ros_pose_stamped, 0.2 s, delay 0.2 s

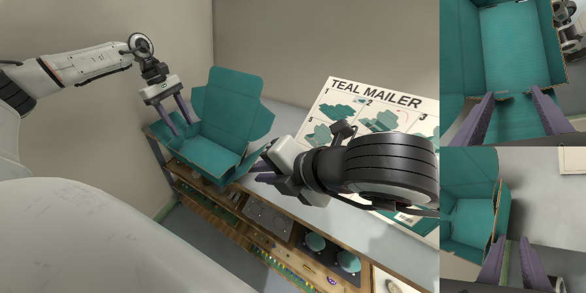R 383 59 891, 32 50 -81, -11 -82 -56, 24. L 456 369 883, 1 -37 -93, -99 13 -6, 63. Base. Head 28 46. Camera 139 38 1225, 61 33 -72, 48 -88 0
right_pose: {position: {x: 0.3834, y: 0.0592, z: 0.8913}, orientation: {x: -0.945, y: 0.099, z: -0.138, w: 0.280}}
right_gripper: {position: 0.0239}
left_pose: {position: {x: 0.4560, y: 0.3687, z: 0.8826}, orientation: {x: 0.643, y: -0.743, z: 0.143, w: 0.120}}
left_gripper: {position: 0.0626}
base: {forward: 0.0000, left: 0.0000, turn_left: 0.000}
head: {pan: 0.497, tilt: 0.800}

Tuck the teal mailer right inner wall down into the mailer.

right_pose: {position: {x: 0.3857, y: 0.0667, z: 0.8930}, orientation: {x: -0.943, y: 0.102, z: -0.143, w: 0.281}}
right_gripper: {position: 0.0240}
left_pose: {position: {x: 0.4553, y: 0.3671, z: 0.8713}, orientation: {x: 0.645, y: -0.742, z: 0.135, w: 0.126}}
left_gripper: {position: 0.0641}
base: {forward: 0.0001, left: 0.0000, turn_left: 0.000}
